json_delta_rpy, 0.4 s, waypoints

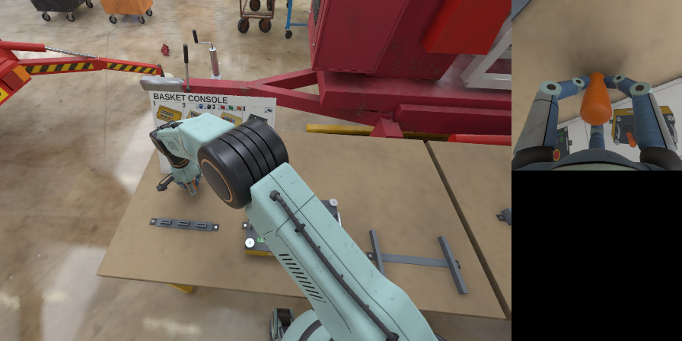R 421 485 24, 0 0 -100, 86 50 0, 19, tips 0 -19 146, 15 10 146, -13 9 146. Base. Camera 41 217 701, 57 5 -82, 10 -100 0

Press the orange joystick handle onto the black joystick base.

{"arm": {"position": {"x": -4.8, "y": -18.6, "z": 37.2}, "grip": 0.03, "thumb": {"thumb_x": 0.0, "thumb_y": 24.6, "thumb_z": -14.1}, "index": {"index_x": -28.4, "index_y": -18.0, "index_z": -21.5}, "middle": {"middle_x": 28.8, "middle_y": -18.0, "middle_z": -21.9}}, "base": {"forward": -0.1, "left": 0.0, "turn_left": 0.0}}
